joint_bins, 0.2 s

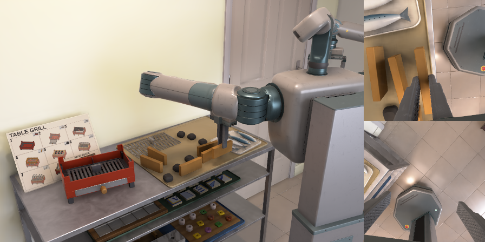R joints 120 67 -89 132 -62 103 -72, 394 -332 369, 0 0 -100, -64 -77 0, 128. L joints 92 40 -107 132 -100 77 24, 441 160 103, 0 0 -100, -93 -36 0, 17. Torso joints 787. Base. Camera -904 812 873, 87 -29 -40, -32 -95 -1

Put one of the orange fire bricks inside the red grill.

128 128 128 128 128 128 128 255 141 153 132 136 141 133 105 0 128 128 128 128
